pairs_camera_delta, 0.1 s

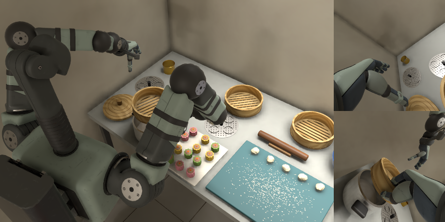R -5 19 1218, -24 46 85, -72 -68 17, 2, tips 13 28 104, 17 43 105, 3 43 104, -11 44 103. L -127 -199 1267, 11 59 80, -28 79 -54, 81, tips 13 10 103, 18 -89 104, 3 -89 105, -11 -90 102. Base. Camera 1022, -7 -69 -72

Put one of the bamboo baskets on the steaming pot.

R: position x=-7 y=+15 z=+1 rotation rx=+0.2 ry=-2.2 rz=-1.9 grip=-2 thumb thumb_x=+1 thumb_y=+13 thumb_z=-4 index index_x=+0 index_y=-7 index_z=-3 middle middle_x=+0 middle_y=+0 middle_z=+0 ring ring_x=+1 ring_y=-3 ring_z=-1 | L: position x=+0 y=+0 z=+0 rotation rx=+0.0 ry=-0.1 rz=+0.1 | base forward=+0 left=+0 turn_left=+0.0
